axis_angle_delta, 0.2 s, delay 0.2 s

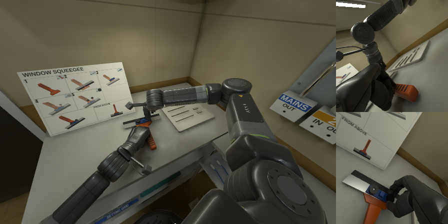R 531 -280 836, -1 1 -100, 94 -33 -1, 16, tips 14 32 123, 24 62 125, 5 63 124, -9 40 62, -21 40 56. L 421 -218 831, 32 -52 -79, -41 68 -61, 0, tips 21 -44 80, 17 -51 125, 6 -44 74, -10 -40 66, -22 -39 60. Base. Head -39 36. Camera 122 -57 1301, 55 -50 -67, -62 -78 8

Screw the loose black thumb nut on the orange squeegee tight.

right position: 0.1 0.0 0.0; rotation: -0.02 -0.01 -1.00 47.0; gripper: 0.0; thumb: 0.3 2.3 -0.8; index: -0.1 -1.2 -0.4; middle: -0.1 -1.4 -0.5; ring: 0.0 0.0 -0.3; little: 0.0 0.0 -0.2
left position: 0.1 0.1 -0.9; rotation: 0.83 0.50 0.24 1.0; thumb: 0.1 0.1 0.0; index: 0.0 0.3 -0.1; middle: 0.0 0.0 0.1; ring: 0.0 0.0 0.0; little: 0.0 0.0 0.0
base: 0.0 0.0 0.0
